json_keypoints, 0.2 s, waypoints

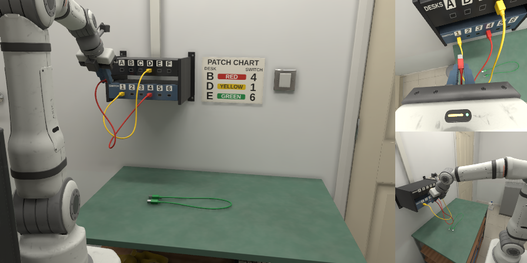R 552 93 1263, 64 2 -77, -6 -100 -7, 13. Base. Camera -507 -427 1380, 95 18 -25, 19 -98 1
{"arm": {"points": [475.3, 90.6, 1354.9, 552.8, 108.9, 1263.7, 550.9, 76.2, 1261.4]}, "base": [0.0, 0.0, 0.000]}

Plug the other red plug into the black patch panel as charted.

{"arm": {"points": [510.5, 64.6, 1369.4, 592.3, 77.6, 1282.1, 592.6, 57.7, 1281.6]}}
